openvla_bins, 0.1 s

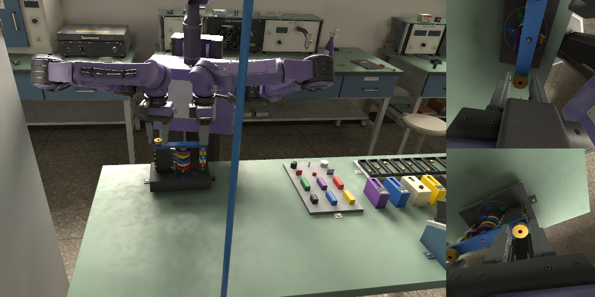R -207 -31 1081, -6 86 50, -100 -9 3, 34. L -65 -35 1104, -5 86 51, -14 -51 85, 34. Base. Camera 698, 5 -86 -51

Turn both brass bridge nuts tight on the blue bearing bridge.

128 128 128 130 96 109 93 128 128 128 130 88 105 93 128 128 128
